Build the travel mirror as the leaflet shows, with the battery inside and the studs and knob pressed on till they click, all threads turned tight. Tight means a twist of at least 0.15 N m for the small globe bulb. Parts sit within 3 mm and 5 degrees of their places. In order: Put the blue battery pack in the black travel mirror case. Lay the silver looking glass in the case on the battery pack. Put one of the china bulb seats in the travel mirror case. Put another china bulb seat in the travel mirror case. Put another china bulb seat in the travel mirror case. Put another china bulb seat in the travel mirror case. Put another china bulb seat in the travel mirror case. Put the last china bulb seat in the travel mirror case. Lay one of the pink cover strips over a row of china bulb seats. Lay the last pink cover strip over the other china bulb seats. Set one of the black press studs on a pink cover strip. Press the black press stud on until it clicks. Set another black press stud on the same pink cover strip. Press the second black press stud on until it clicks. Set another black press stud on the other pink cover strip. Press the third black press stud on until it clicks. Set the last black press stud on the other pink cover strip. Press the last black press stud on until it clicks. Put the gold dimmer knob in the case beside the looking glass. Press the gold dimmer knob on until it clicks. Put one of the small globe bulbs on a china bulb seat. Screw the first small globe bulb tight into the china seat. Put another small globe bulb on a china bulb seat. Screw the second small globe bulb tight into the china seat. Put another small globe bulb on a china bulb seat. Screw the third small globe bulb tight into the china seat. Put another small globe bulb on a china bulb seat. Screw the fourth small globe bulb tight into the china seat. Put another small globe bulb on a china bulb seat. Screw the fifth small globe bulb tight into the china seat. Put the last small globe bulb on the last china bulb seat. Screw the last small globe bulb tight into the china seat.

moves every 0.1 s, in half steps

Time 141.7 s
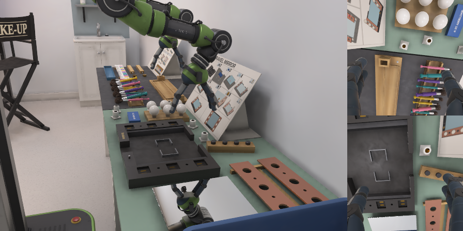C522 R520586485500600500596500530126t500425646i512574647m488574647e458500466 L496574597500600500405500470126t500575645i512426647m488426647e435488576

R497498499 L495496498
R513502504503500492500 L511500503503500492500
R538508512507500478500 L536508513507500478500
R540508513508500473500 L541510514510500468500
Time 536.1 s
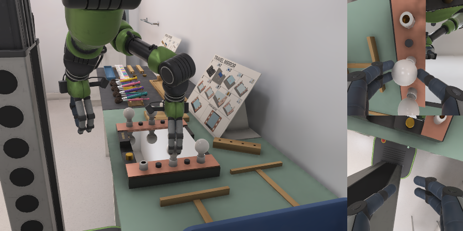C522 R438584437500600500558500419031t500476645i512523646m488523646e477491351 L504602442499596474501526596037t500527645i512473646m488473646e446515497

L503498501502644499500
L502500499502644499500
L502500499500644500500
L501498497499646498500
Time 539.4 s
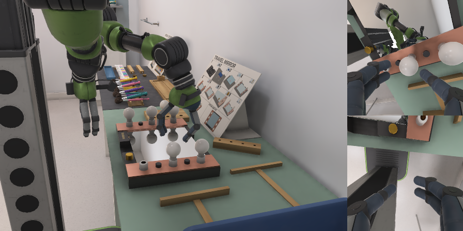C522 R445585435504600491542490410031t500476645i512523646m488523646e464492348 L504591445478597495596520480051t500534645i512467647m488466647e435520509

R550500483474554493500 L488460590463416511500
R548500484475554495500 L490476593464412517500
R547500487477554499500 L491488591468410521500
R551498489478554500500 L492496588469410523500
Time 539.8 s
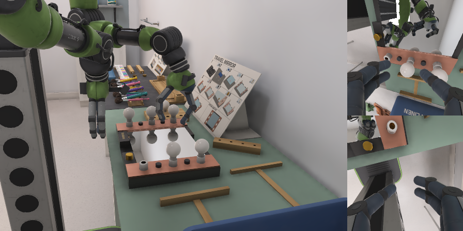C522 R453586432501597476511476404031t500476645i512523646m488523646e435494351 L502585460482591463593528524051t500534645i512467647m488466647e423522520

R553500490476554501500 L490500584472410524500
R556500491477554503500 L489502583472412524500
R561500491479554504500 L490502580474412523500
R568500492480554506500 L491502577474410523500
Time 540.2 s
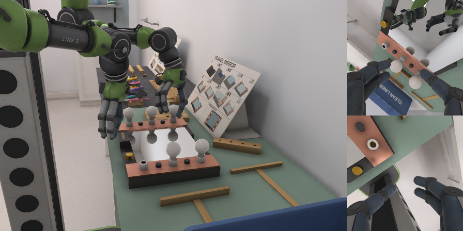C522 R462586430489593465481464409031t500476645i512523646m488523646e415500368 L501585473495581442565547560051t500534645i512467647m488466647e412521525

R575500488483556507500 L490504575474410523500
R586500482483556507500 L489502574474410523500
R593500471484556508500 L490502571475410522500
R602498462486556507500 L490502571475410522500
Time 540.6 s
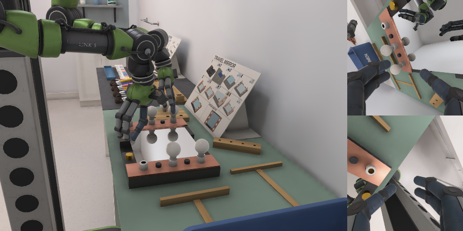C522 R475586427473589463455454423031t500476645i512523646m488523646e410509392 L500585486519572433520564574051t500534645i512467647m488466647e402520525

R608498448487556509500 L489502569478410523500
R612500434489556508500 L489502569477410521500
R612500421489554510500 L489502569477408521500
R606500409490552507500 L491500570479408520500
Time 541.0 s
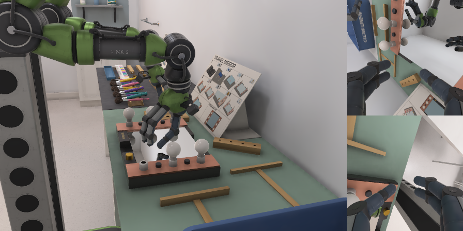C522 R493586417456584469436446445031t500476645i512523646m488523646e422517411 L499585498545567441473574562051t500534645i512467647m488466647e394518523

R598498399492548506500 L490500571479408520500
R588492393492544506500 L490500571479408520500
R578480387494542505500 L490500571479408520500
R569466382494540505500 L490498571481408519500
